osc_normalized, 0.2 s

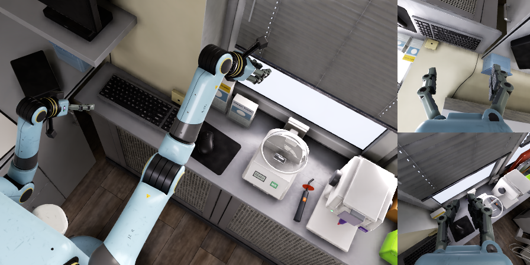R 781 -280 1395, 65 -38 -65, -51 -86 -1, 20. L 498 242 1113, 67 0 -74, -19 97 -18, 104. Camera 89 -415 2329, 40 18 -90, 52 -85 7

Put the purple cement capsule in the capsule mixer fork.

[0.001, -0.002, -0.014, 0.000, 0.000, 0.000, 0.62, 0.000, -0.006, -0.016, 0.000, 0.000, 0.000, -1.00]
